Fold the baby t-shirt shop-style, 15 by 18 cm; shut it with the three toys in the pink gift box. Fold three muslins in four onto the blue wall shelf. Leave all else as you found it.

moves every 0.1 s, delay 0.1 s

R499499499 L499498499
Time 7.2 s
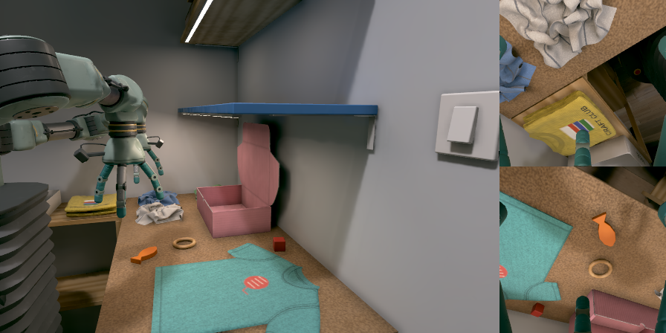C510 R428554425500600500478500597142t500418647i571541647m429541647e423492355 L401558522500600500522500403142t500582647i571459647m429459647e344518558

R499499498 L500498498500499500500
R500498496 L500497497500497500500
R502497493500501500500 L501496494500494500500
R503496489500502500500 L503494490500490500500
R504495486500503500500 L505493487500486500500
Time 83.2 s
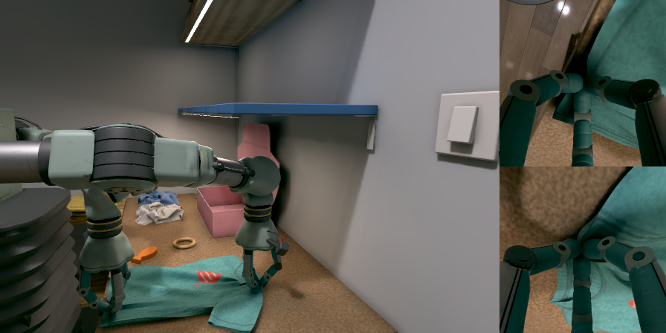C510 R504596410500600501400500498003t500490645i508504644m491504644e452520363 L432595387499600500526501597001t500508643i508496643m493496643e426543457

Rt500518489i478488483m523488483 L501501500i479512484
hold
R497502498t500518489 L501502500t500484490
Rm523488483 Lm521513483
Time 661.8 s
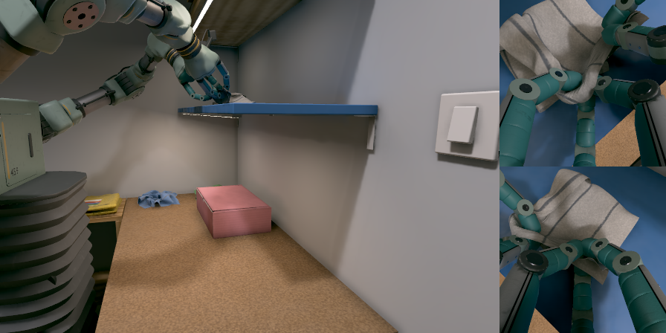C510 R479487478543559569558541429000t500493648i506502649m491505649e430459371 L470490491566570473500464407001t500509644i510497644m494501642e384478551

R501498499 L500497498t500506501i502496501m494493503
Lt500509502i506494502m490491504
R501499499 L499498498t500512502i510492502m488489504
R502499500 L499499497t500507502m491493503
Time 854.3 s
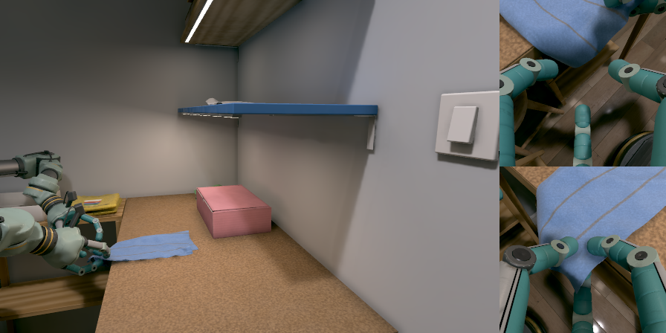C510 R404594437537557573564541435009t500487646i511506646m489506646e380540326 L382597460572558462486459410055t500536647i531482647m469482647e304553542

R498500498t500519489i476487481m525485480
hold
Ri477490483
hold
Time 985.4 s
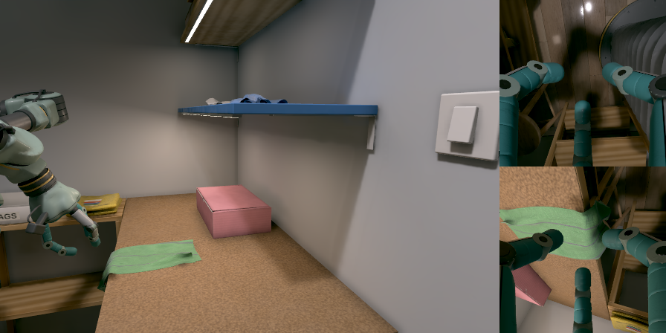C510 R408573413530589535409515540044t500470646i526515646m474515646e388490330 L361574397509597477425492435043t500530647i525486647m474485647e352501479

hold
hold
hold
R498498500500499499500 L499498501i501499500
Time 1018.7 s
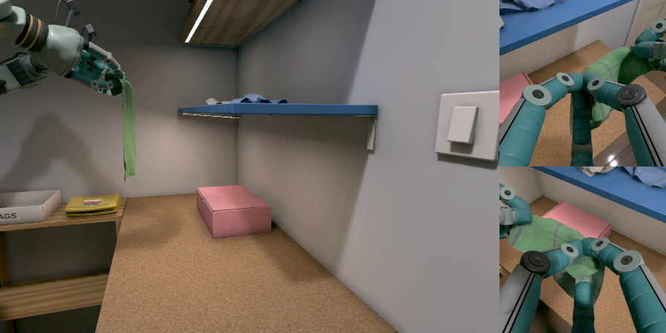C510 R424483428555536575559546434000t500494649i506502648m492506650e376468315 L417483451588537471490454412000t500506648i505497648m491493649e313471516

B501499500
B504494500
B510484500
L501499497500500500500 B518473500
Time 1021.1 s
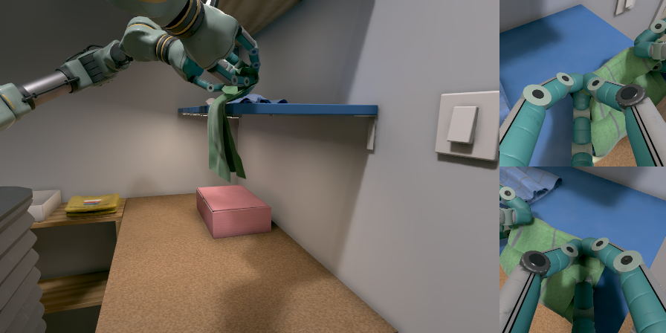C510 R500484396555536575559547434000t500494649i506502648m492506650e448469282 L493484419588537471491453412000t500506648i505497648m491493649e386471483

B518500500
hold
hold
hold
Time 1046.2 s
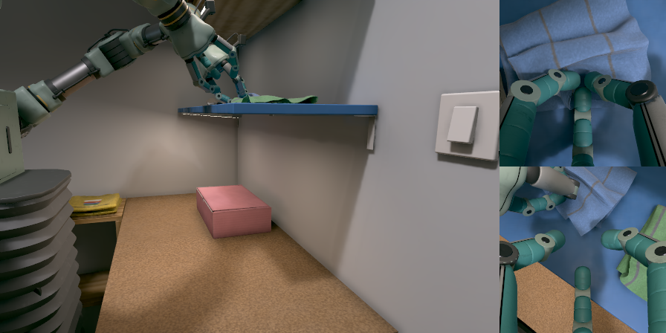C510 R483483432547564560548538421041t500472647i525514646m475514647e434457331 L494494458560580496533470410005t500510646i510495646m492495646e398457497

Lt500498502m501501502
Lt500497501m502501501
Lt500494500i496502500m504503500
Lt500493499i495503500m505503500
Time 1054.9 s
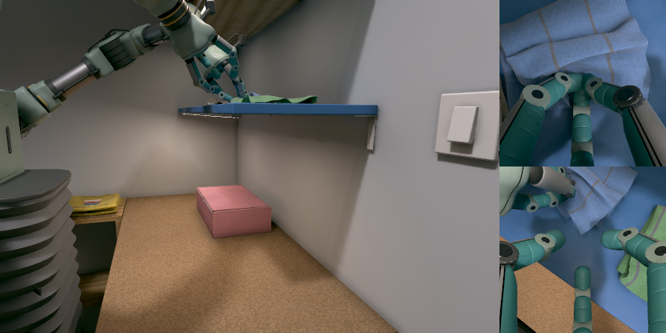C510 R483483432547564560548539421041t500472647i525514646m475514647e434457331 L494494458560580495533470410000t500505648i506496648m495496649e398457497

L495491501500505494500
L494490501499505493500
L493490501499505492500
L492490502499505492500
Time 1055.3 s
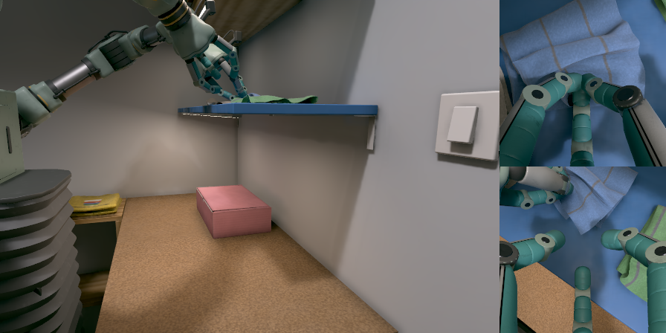C510 R483483433547564560548539421041t500472647i525514646m475514647e434457331 L493491458566575491525467409000t500505648i506496648m495496649e395457502

L491491502499505493500
L492493502499504495500
L493495500499503496500t500498498i498501498m502502498
L495497500499502498500t500501498m501501498
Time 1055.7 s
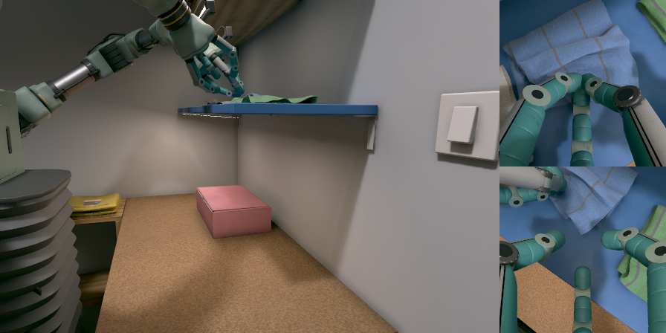C510 R483483433547564560548538421041t500472647i525514646m475514647e434457331 L490488459572568486516464408000t500505648i506496648m495496649e391458509

Li498501498m501501498
Lt500498498i496502498
Lt500495497i493503496m506504496
Lt500494497i493504496m507504496
Ri499500500 L498498500
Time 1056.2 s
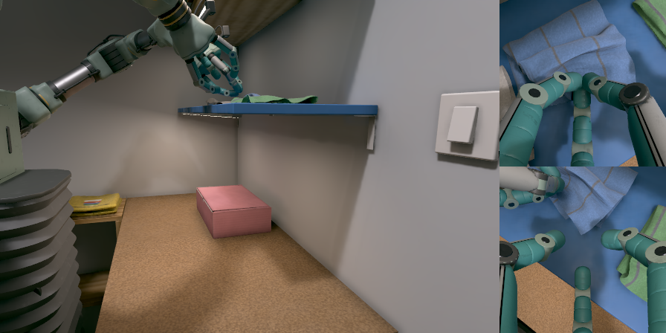C510 R483483433547564560548538421041t500472647i525514646m475514647e434457331 L490487459573567484514463408000t500507647i507496648m494496648e391458510

R499499501 L496497501
R500499503499501500500t500501500i499499500m501499500 L493496503t500496498i494503497m505503497
R502499505 L488494505500501499500t500499499i498501498m502501498
R504499507499502500500t500503499i498499499m503498499 L485493506500502499500t500505499i504497499m496497499
R505500509499502501500t500501500i499500500m501500500 L483492506500502499500t500507499i505496499m494497499
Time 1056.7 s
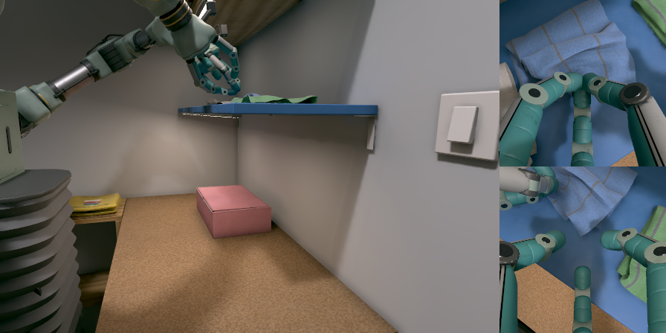C510 R483483433548565559547538420039t500473647i524514646m476514647e434457332 L488486460573567484514463408000t500507647i507496648m494496648e389458511

R505501510t500502499i498499499m503499499 L482493507500502499500t500507500i506496500m494496500
R506501510499502501500t500505499i494497499m506497498 L481493507t500505500i505497500m495497500
R506501510498502501500t500501500i500499500m501499500 L481494507499502499500t500505500i505497500m495497500
R507501511498502501500t500503499i496498499m504497499 L480494506499502499500
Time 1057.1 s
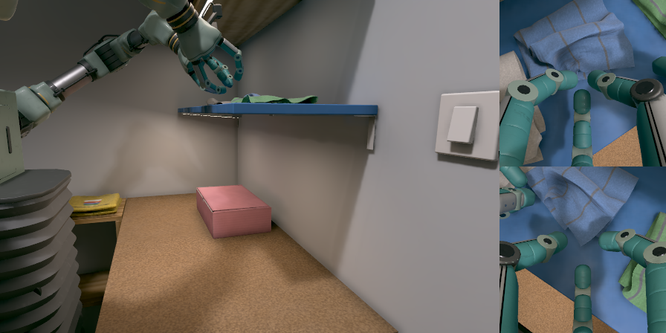C510 R486484437548566557545538419033t500476646i522513646m479512646e436456337 L482484462573566482511463408013t500515647i512492647m488492647e384457516

R508502511499502501500t500498501i501501501m498501501 L480495506500502499500t500505500i505498500m495498500
R508502512499502501500 L480495507500502499500t500503500i503499500m497499500
R508502512499502501500t500500501i500500501m501500500 L481495506t500504500i504498500m496498500
R508503511t500500501i500500501m499501501 L481495505500502500500t500503500
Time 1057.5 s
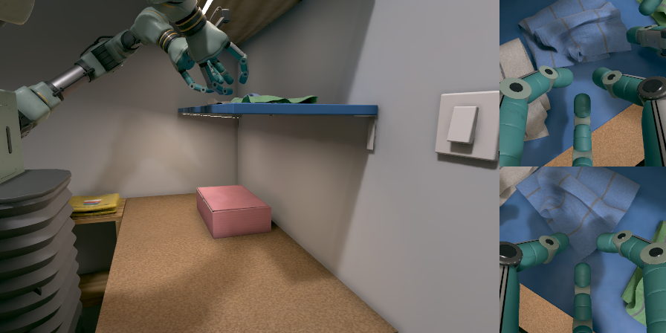C510 R489485441548568555542537417031t500476646i520512646m480511646e437456343 L475482465574564480508462408024t500520646i517490647m483490647e378457521

R507505510499501501500t500502500i498499500m502499500 L483495504t500505500i504498500m496498500
R507508508t500501500i500499500m500500501 L486496503
R505508506499500501500 L490497502i503499500m497499500
R504506503 L493497501m498499500
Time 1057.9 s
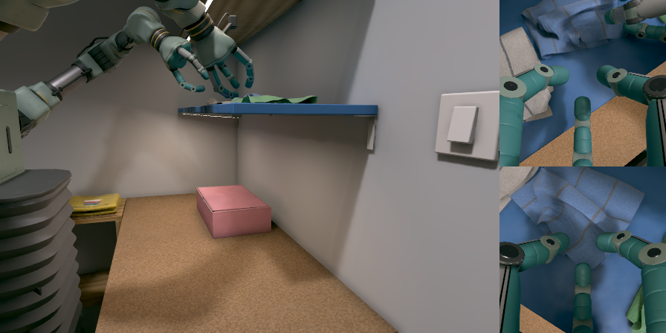C510 R493488445548570553540536416030t500477647i520512646m481511646e439456349 L469481467574564479507462408032t500525646i521488647m479488647e373457525

R501503501499500500500
hold
L498499500
hold
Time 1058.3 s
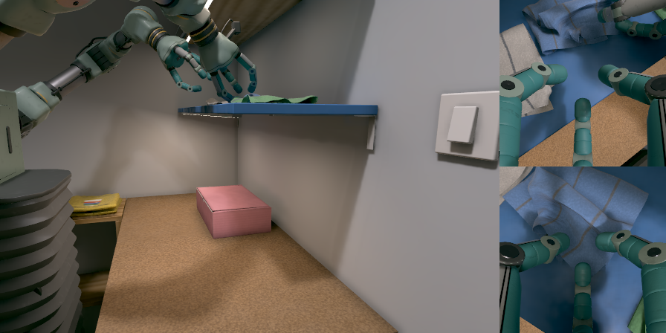C510 R494490446548571552540535415030t500477647i520511646m480512647e440457350 L467480467573564479507462408035t500526646i522487647m478487647e372457526

R499499500
L499499499
hold
R499499499 L500499498
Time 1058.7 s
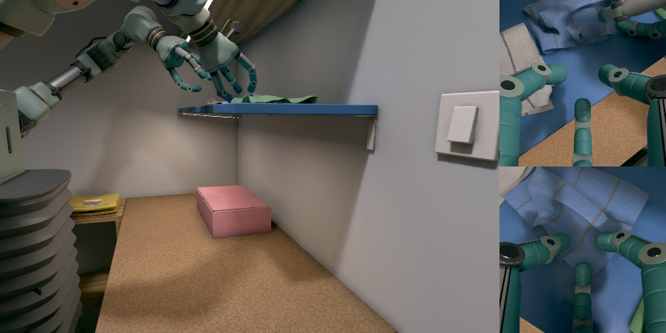C510 R494490447548571552540535415030t500477647i520511646m480512647e440457351 L467481467573564479507462408036t500526646i522487647m477487647e372457526

hold
R499499498 L499499498
hold
hold
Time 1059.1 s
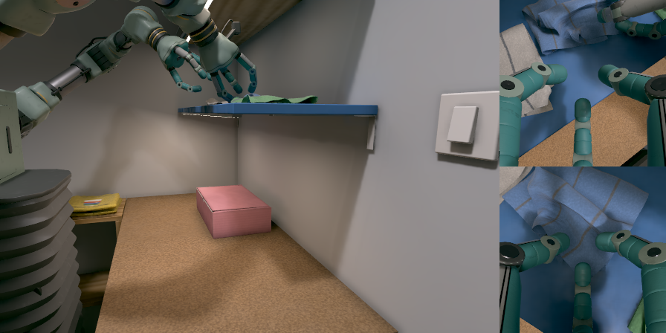C510 R494490446548571552540535415030t500477647i520511646m480512647e440457350 L467481467573565479507462408036t500526646i522487647m477487647e372457526

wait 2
R499499500
R499501500
R499502499
R498502499
R499501499
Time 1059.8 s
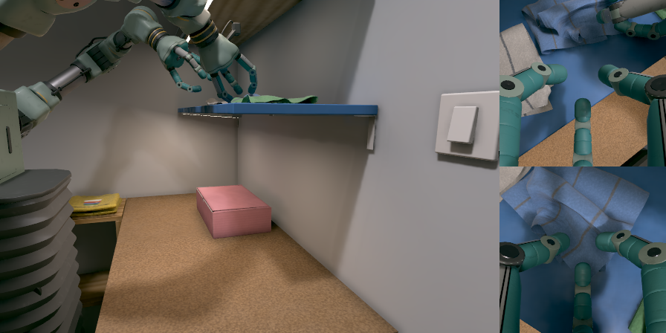C510 R494491446548571552540535415030t500477647i520511646m480512647e440458350 L467481467573564479507462408036t500526646i522487647m477487647e372457526

R499502499
R499502499
R499502499
R499503500m498501500
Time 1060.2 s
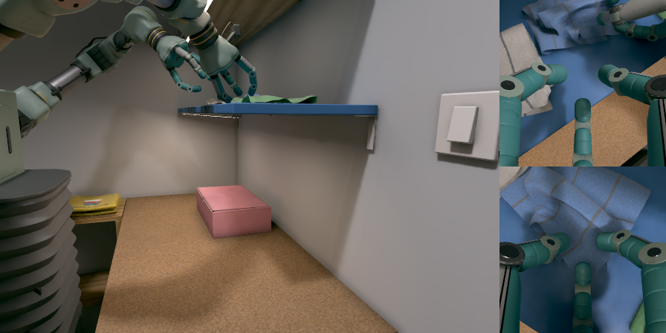C510 R494492446548571552540535415029t500477647i520511646m481511647e440458350 L467481467573564479507462408036t500526646i522487647m477487647e372457526

R499499500
hold
Rm496502501
Rm496502501
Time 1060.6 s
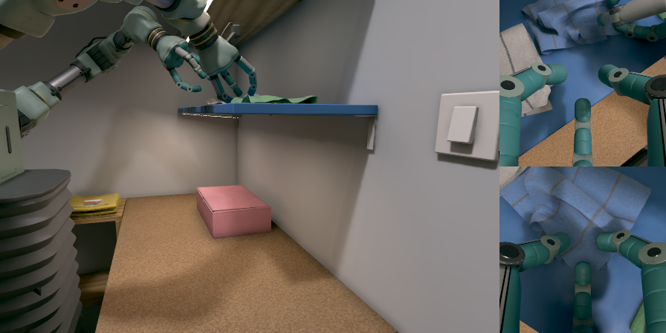C510 R494492446548571552540535415029t500477647i520511646m482511646e440458350 L467481467573565479507462408036t500526646i522487647m477487647e373457526

Rm496502501
hold
Rm495502501
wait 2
R499500499
Rm495502502
hold
Rm495502502
hold
Rm495502501
hold
R498501499
R497501499m494503501
R495501498
R493501497
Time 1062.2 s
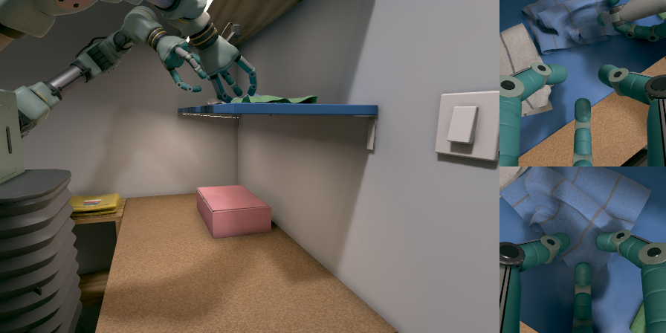C510 R494492446548571552540535415029t500477647i520511646m481511646e440458350 L467481467573564479507462408036t500526646i522487647m477487647e372457526

R490501496m493503502
R488501496
R486502495
R486502495m492503502
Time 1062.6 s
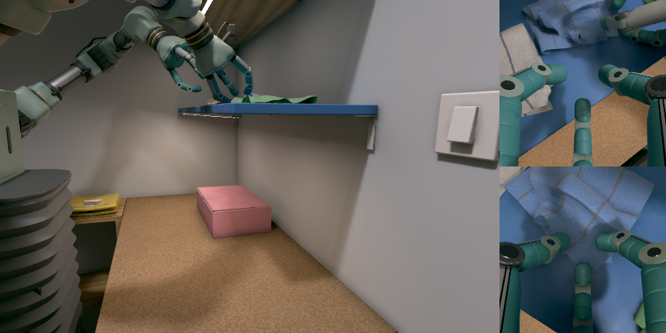C510 R491492445548571552540535415029t500477647i520511646m481511646e439457348 L467481467573564479507462408036t500526646i522487647m477487647e372457526

R486502495
R486501496
R486501495
R486501495m491503503
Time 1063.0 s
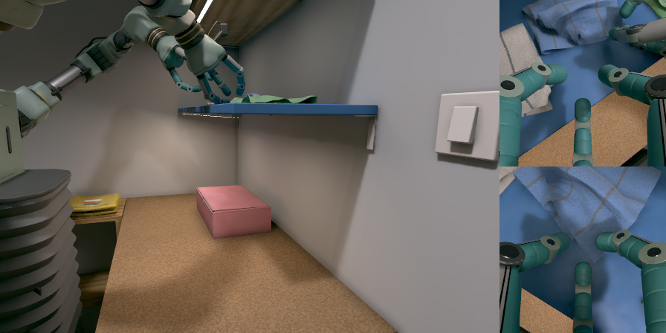C510 R487492444548571552540535415029t500477647i520511646m481511646e438456346 L467481467573564479507462408036t500526646i522487647m477487647e372457526

R486501495
R485502495m491503502
R485502495m491503502
R486502495
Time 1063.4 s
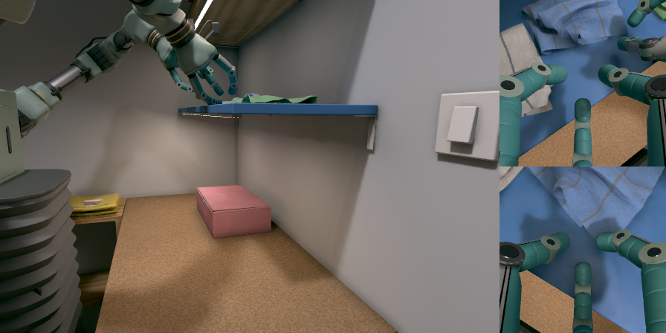C510 R482491442548570552541535416030t500477647i520511646m481512647e436455343 L467481467573564479507462408036t500526646i522487647m477487647e372457526

R488502496
R491502497
R494501498
hold
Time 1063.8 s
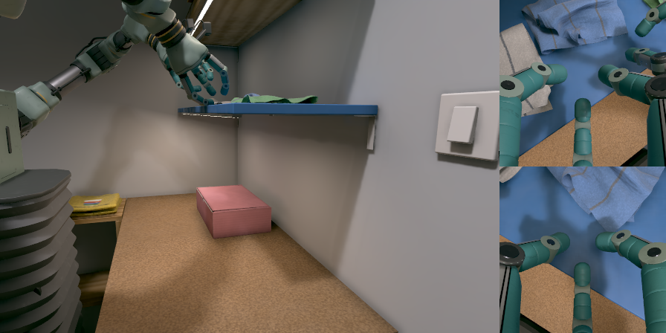C510 R478492441548570552541535416030t500477647i520511646m480511647e435454341 L467481467573564479507462408036t500526646i522487647m477487647e372457526

R497501499
hold
Rm492504501
Rt500499500i500501500m491504501
R499500499 L498499500
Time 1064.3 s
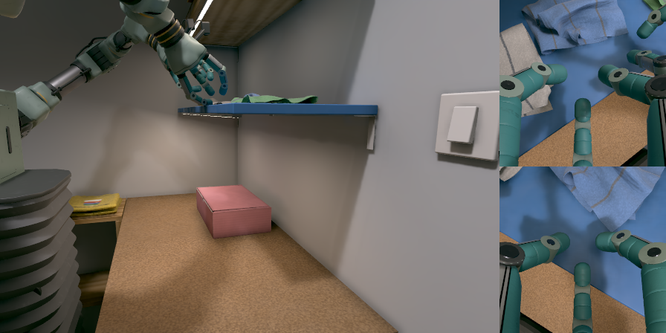C510 R477492441548570552540535416030t500477647i520511646m479511647e435454341 L467481467573565479507462408036t500526646i522487647m477487647e373457526

R500499499t500498500i501501500m491505502 L497499501
R501496500t500498500i502501500m490505502 L495499503
R502493501501500500500 L494498505
R504490502t500496500i504502500m490507501 L492498507
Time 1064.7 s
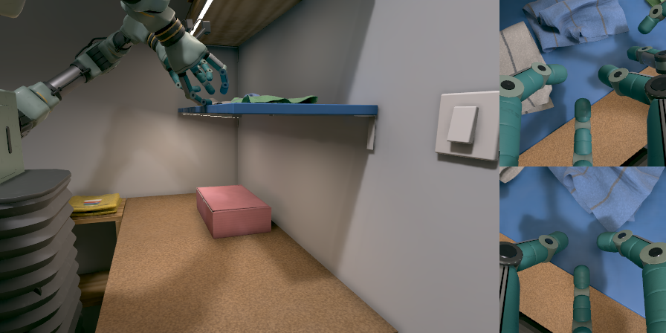C510 R478491441548571552540535416036t500475647i521512646m475513647e435454341 L466481468573564479507462408036t500526646i522487647m477487647e372457526

R506488502501500499500t500498500i502501500m494505501 L492498507
R507488503501500499500t500494500i505503500m498502499 L492499507
R508490503t500497500i503502500m505498499 L493499506
R509492503t500494500i506503500m502499499 L493499504
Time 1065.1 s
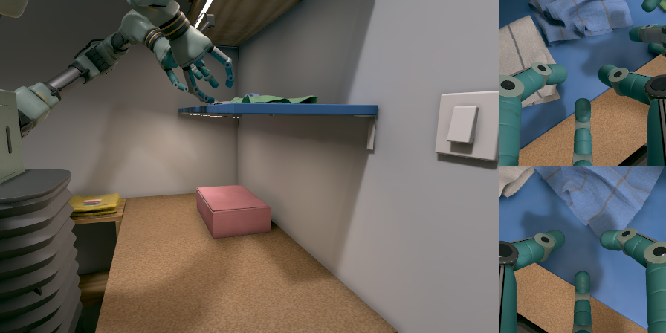C510 R480487442548570553541536416047t500470647i525514647m468518648e435453342 L464481471573564479507462408036t500526646i522487647m477487647e369458528

R510493504t500498500i502501500m503499499 L494499503
R511493504t500494500i506503500m497502500 L495499503
R512494504t500499500i501501500m500500499 L495499503
R512495504t500493500i506504500m494503500 L495499502
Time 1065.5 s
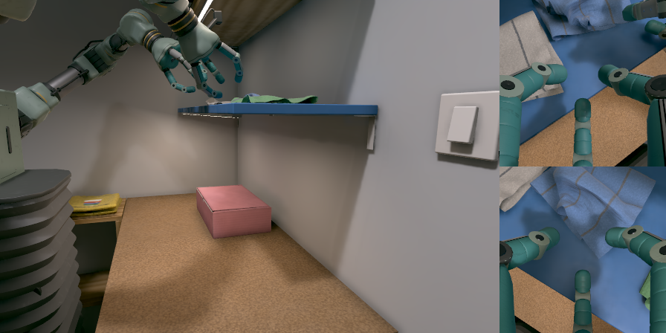C510 R485485444548570553541536416053t500465647i530517647m470517647e436454345 L462481473573564479507462408036t500526646i522487647m477487647e367459530

R512496504t500499500i501501500m499501500 L495498502
R512496505t500493500i507504500m493504500 L496498502
R513496504t500499500i501501500m499501500 L496498502
R513498505t500492500i507504500m493504500 L496499502
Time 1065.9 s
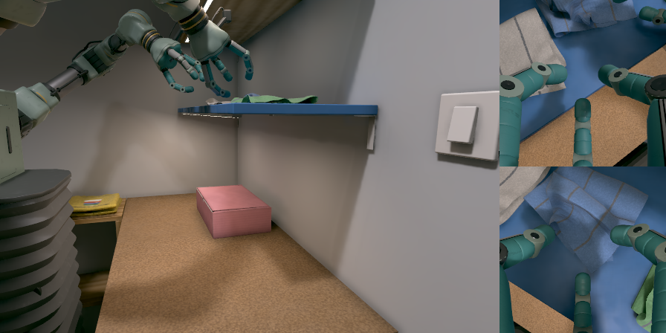C510 R490484446548570553541536416063t500460647i534520647m466520647e437455349 L461481474573564479507462408036t500526646i522487647m477487647e366459531

R513500505t500499500i501500500m499501500 L496499502
R511502505t500493500i507504500m493504500 L496499502
R510504504t500499500i502501500m499501500
R507504503t500494500i505503500m495503500 L497499500
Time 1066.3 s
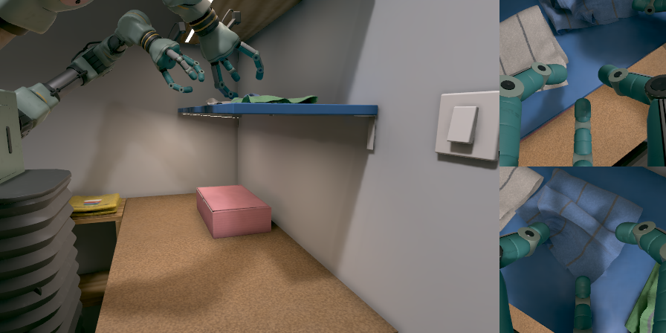C510 R495484448548570553541536416073t500455647i538522647m461523647e439456352 L460481475573564479507462408036t500526646i522487647m477487647e365460532

R505503502
hold
R500500500
hold
